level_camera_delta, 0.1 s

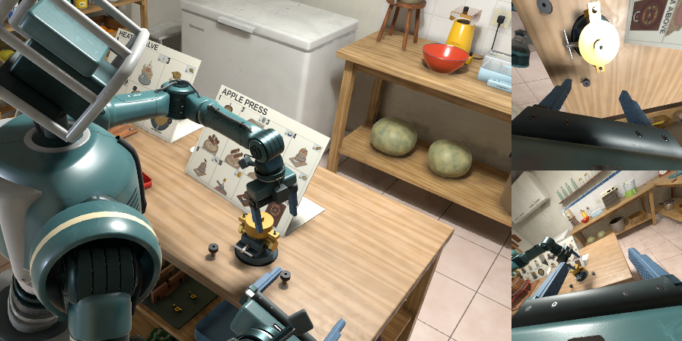R 120 593 544, 52 18 83, 78 28 -55, 110. L 110 791 981, 20 98 1, 84 -18 52, 88. Base. Camera 949, 4 55 83, 100 -8 0

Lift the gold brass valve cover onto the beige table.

R500500500500500500500 L492496513511549495500 B500500500
